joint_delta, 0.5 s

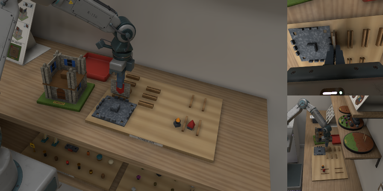R joints -21 47 -51 98 43 57 42, 577 -128 83, 0 0 -100, 100 4 0, 3. Torso joints 532. Camera -165 -442 685, 75 22 -63, 35 -93 9

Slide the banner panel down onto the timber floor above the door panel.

R425409426484418589562497 T501
